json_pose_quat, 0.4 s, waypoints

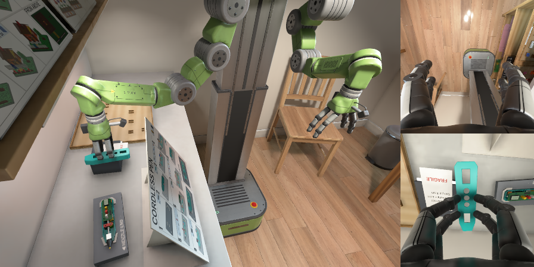R 215 -649 138, 0 0 -100, 100 8 0, 22, tips 19 -18 147, 18 20 147, -18 19 147, -18 -21 147. L 350 172 238, 0 0 -100, 0 -100 0, 126, tips 18 74 147, 18 -74 147, -18 -74 147, -18 74 147. Base. Camera 874 -482 734, -75 21 -63, 23 97 5
{"right": {"position": [0.215, -0.649, 0.138], "rotation": [0.002, -0.680, -0.733, 0.001], "gripper": 0.022, "thumb": [0.019, -0.018, 0.147], "index": [0.018, 0.020, 0.147], "middle": [-0.018, 0.019, 0.147], "ring": [-0.018, -0.021, 0.147]}, "left": {"position": [0.350, 0.172, 0.238], "rotation": [0.000, -1.000, 0.000, 0.002], "gripper": 0.126, "thumb": [0.018, 0.074, 0.147], "index": [0.018, -0.074, 0.147], "middle": [-0.018, -0.074, 0.147], "ring": [-0.018, 0.074, 0.147]}, "base": [0.000, 0.000, 0.000]}

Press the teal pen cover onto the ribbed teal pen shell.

{"right": {"position": [0.214, -0.649, 0.139], "rotation": [0.001, -0.680, -0.733, 0.000], "gripper": 0.007, "thumb": [0.019, -0.009, 0.143], "index": [0.018, 0.006, 0.142], "middle": [-0.018, 0.005, 0.141], "ring": [-0.018, -0.007, 0.142]}, "left": {"position": [0.348, 0.172, 0.239], "rotation": [0.000, -1.000, 0.000, 0.000]}, "base": [0.026, 0.000, 0.001]}
